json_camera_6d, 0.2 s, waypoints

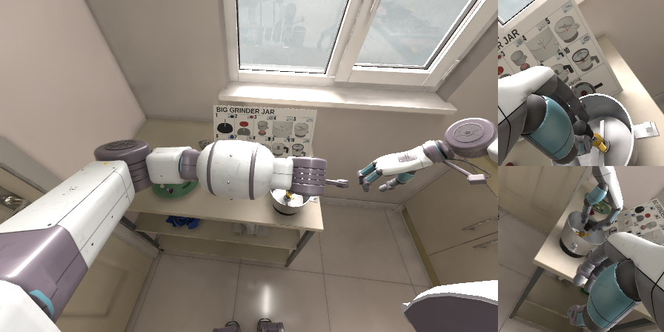R 429 69 633, 0 62 78, -98 -16 13, 33, tips 22 31 153, 34 84 154, 9 85 154. L 155 69 677, 0 62 79, 2 79 -62, 20, tips 22 -38 153, 33 -78 154, 9 -79 154. Base. Camera 1522, 0 -63 -78
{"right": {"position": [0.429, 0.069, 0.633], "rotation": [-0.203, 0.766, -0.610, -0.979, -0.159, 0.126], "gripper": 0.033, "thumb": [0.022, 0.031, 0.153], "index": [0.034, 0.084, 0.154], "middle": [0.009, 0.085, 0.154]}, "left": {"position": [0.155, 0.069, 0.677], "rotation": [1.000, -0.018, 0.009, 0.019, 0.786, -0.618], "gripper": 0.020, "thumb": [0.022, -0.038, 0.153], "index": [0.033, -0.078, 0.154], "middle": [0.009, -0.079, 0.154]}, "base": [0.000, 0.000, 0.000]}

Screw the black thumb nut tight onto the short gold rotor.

{"right": {"position": [0.429, 0.069, 0.634], "rotation": [-0.203, 0.766, -0.610, -0.979, -0.159, 0.126], "gripper": 0.033, "thumb": [0.022, 0.031, 0.153], "index": [0.034, 0.084, 0.154], "middle": [0.009, 0.085, 0.154]}, "left": {"position": [0.155, 0.070, 0.677], "rotation": [1.000, -0.019, 0.009, 0.020, 0.785, -0.619], "gripper": 0.005, "thumb": [0.023, -0.058, 0.146], "index": [0.032, -0.068, 0.151], "middle": [0.008, -0.069, 0.151]}, "base": [0.000, 0.000, 0.000]}
